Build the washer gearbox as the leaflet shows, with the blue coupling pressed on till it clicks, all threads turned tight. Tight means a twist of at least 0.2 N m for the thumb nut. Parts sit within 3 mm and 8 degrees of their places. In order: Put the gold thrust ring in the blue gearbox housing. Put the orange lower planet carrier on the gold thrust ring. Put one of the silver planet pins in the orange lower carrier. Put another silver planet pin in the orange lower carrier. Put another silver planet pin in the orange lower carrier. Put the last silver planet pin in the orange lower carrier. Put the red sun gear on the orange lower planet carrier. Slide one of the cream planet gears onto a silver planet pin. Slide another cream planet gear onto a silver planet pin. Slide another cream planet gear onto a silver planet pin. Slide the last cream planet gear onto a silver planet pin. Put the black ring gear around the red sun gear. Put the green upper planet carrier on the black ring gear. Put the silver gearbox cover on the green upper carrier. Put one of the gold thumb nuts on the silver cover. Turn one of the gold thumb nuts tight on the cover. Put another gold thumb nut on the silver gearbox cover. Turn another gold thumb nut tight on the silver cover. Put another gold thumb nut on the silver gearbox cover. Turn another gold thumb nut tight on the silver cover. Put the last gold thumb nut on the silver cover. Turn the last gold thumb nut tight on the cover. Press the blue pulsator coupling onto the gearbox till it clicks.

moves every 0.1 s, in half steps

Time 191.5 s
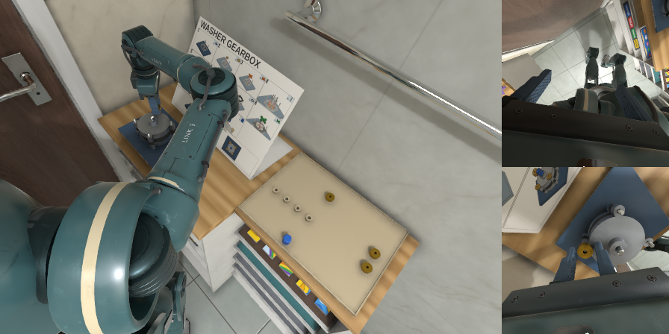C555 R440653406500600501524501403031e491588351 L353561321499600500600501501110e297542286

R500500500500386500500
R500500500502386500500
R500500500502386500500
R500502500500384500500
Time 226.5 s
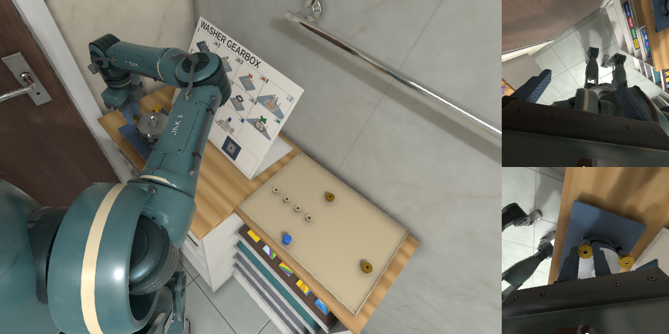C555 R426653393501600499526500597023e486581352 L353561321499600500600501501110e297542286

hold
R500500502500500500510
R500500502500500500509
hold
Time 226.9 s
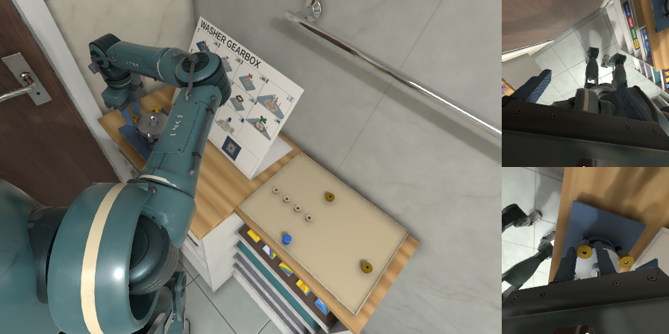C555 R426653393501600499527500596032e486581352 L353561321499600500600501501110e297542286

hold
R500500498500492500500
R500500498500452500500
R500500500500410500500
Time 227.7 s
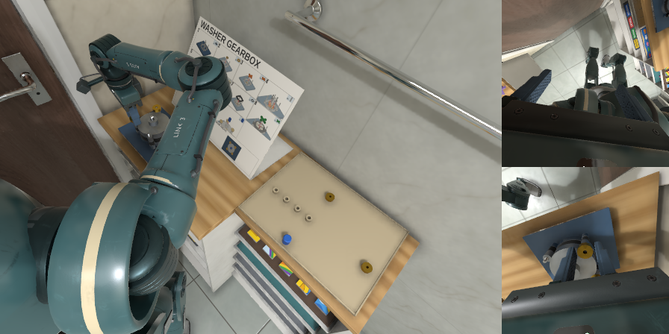C555 R426653393501600500437501577032e486583352 L353561321499600500600501501110e297542286

R500500500500386500500
R500500500500386500500
R500500500498386502500
R500500500498384502500
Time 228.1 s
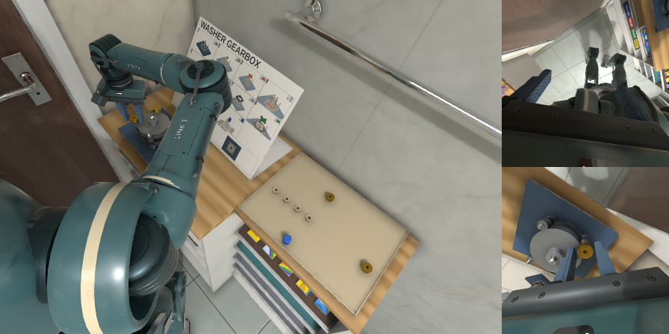C555 R426653393501600499400501494032e487585352 L353561321500600500600501501110e297542286

R500500500500386502500
R500502500500386500500e498500500
R500502500500386500500
R500500500500386502500
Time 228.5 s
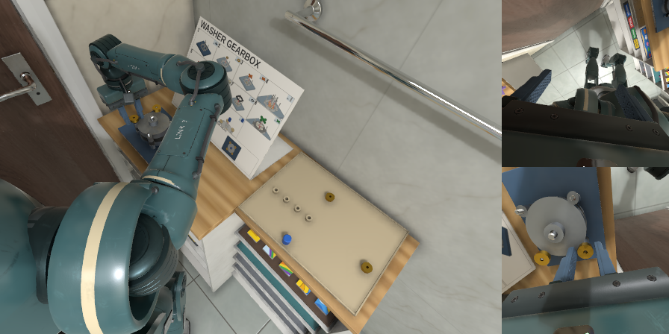C555 R426653393501600499437500422032e487586352 L353561321500600500600500501110e297542286

R502500500500386502500
R500500500500386502500
R498500498498386502500
R500500500498386500500
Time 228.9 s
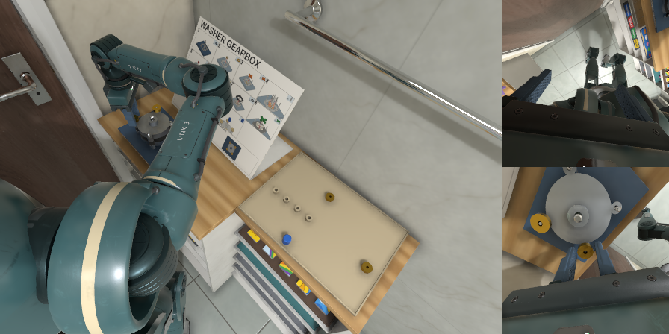C555 R426653393500600499505499400032e487587352 L353561321500600500600501501110e297542286

R502500500500384500500
R500500500500386502500
R500500500500386502500e500496500
R500500500500386502500
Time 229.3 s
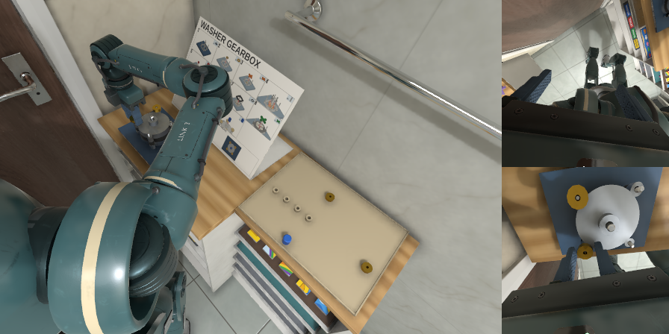C555 R426653393500600499584499446032e487588352 L353561321500600500600500501110e297542286

R500500500500384500500
R502502498500386500500
R500500500498388500500
R500500500498394502500
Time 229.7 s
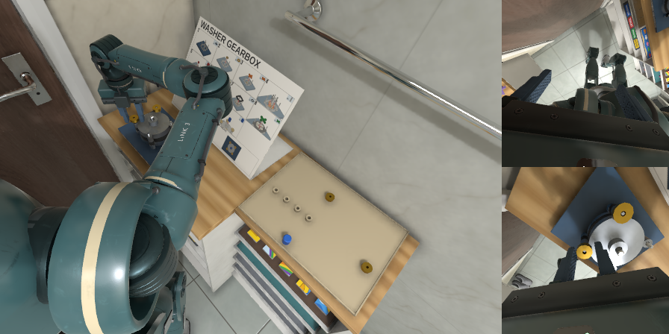C555 R426653393501600499597499526032e487588352 L353561321499600500600501501110e297542286

R500500500500432502500
R500500500500474500500
R500500500
R500500500500500500481
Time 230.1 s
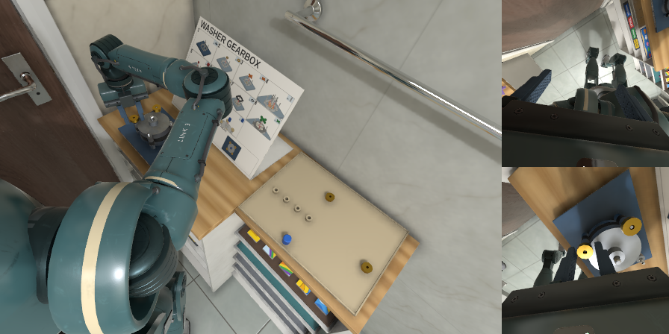C555 R426653393501600499589500545032e487589352 L353561321499600500600501501110e297542286

hold
hold
hold
R500500500500510500500
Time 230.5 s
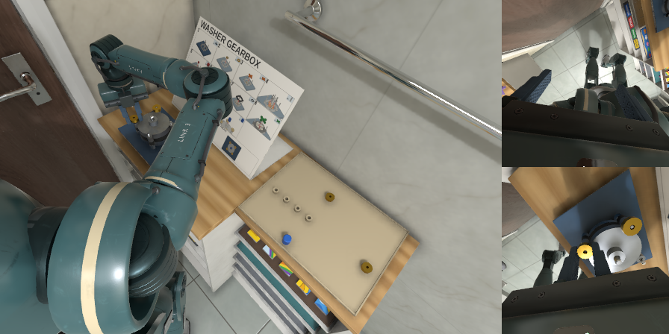C555 R426653393501600499590500544023e488589352 L353561321499600500600501501110e297542286

R500500500500548498500
R500500500500588498500
R502500500500610498500
R502500502502612498500
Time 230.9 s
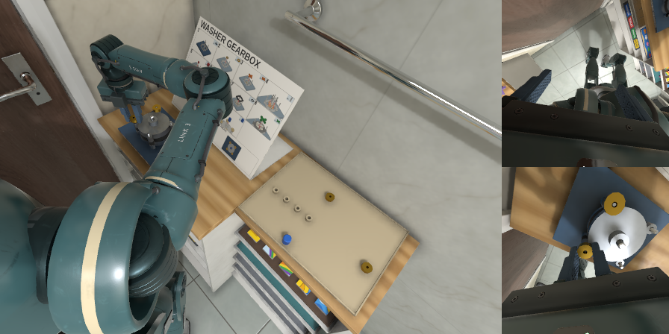C555 R426653393500600499598500482023e488589352 L353561321500600500600500501110e297542286

R502500502500614498500e498488500
R502500502500614496500
R502500502500616496500
R502500500500614496500
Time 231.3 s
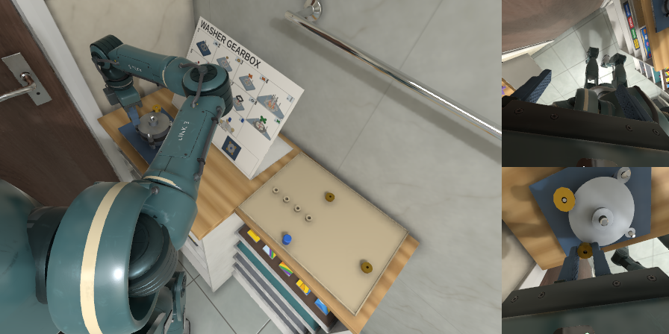C555 R426653393500600499553500415023e488587352 L353561321500600500600500501110e297542286

R502500500500616496500
R504500500500614496500
R504500500500614498500
R504500500500614498500
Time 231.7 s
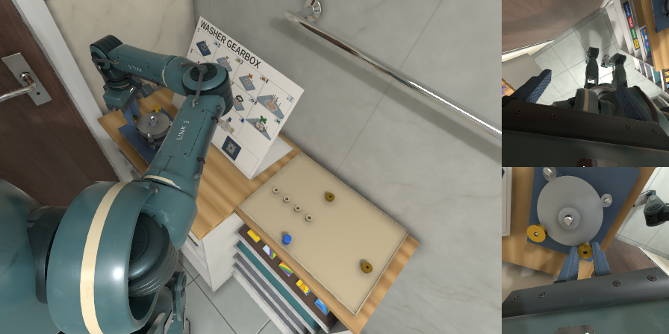C555 R426653393500600500473500404023e488586352 L353561321500600500600500501110e297542286

R504500500500614496500
R504498500498614496500
R502498498498614498500
R502498498500614498500
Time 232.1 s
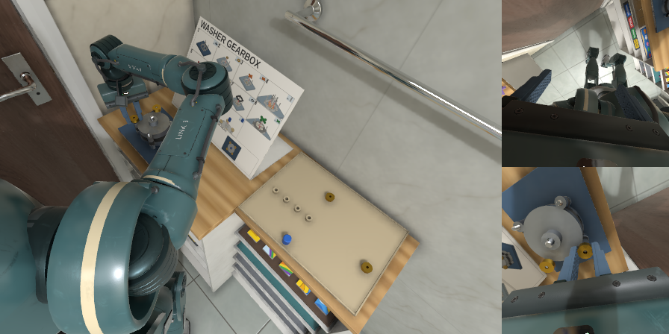C555 R426653393500600500410500456023e487586352 L353561321500600500600500501110e297542286

R502498498500614498500
R502498498500616498500
R502498498500614498500e496488500
R502498498498614496500
